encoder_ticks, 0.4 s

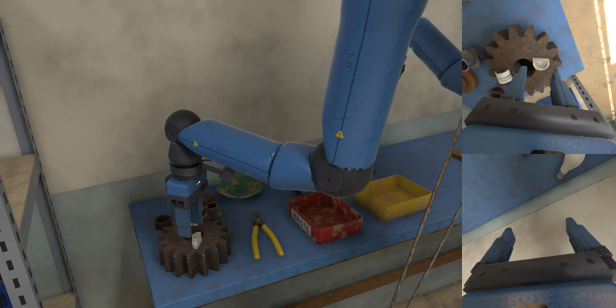R joints 0 18 102 0 -96 15, 615 -216 271, 42 0 -91, 24 96 11, 94. L joints 35 2 98 -2 -98 12, 382 439 107, 1 5 -100, -74 68 3, 44. Torso joints 832. Base. Camera -359 586 595, 87 -30 -40, -35 -93 -7
2049,2256,3214,2050,958,2221,94,2452,2069,3160,2027,937,2181,44,832,0,0,2048

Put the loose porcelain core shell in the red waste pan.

2049,2256,3213,2049,958,2222,94,2467,2082,3142,2043,915,2257,44,832,0,0,2048
